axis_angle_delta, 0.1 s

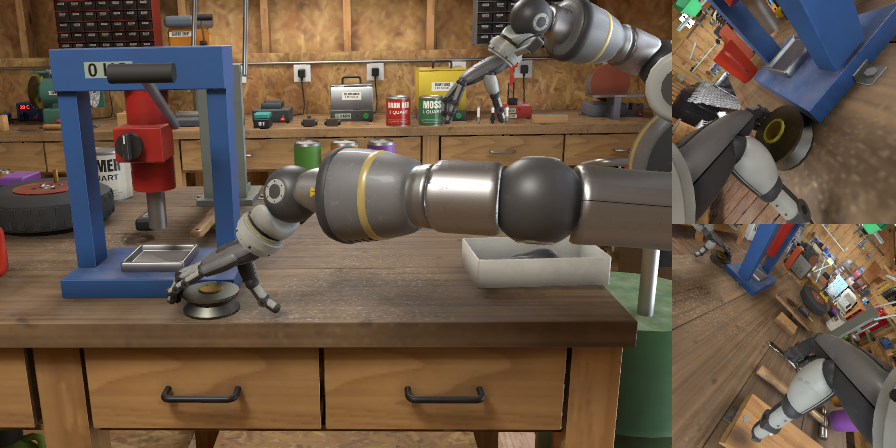R 555 -390 219, 0 0 -100, 100 0 0, 81, tips 13 -10 103, 18 89 104, 3 90 105, -11 90 102, -24 88 86. L 951 16 6, 5 -1 -100, -98 21 -5, 81, tips 12 32 89, 17 -114 87, 4 -111 91, -10 -111 88, -26 -105 69. Camera 755 914 368, 5 -96 -26, -100 -4 -2

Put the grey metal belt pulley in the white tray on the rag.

right position: 0.0 0.0 0.0
left position: -2.5 -0.1 0.0; rotation: 0.16 0.94 0.30 1.7; thumb: 0.0 0.0 0.1; index: 0.1 0.6 0.4; middle: 0.0 0.0 0.0; ring: 0.0 0.0 0.0; little: 0.0 -0.1 0.0
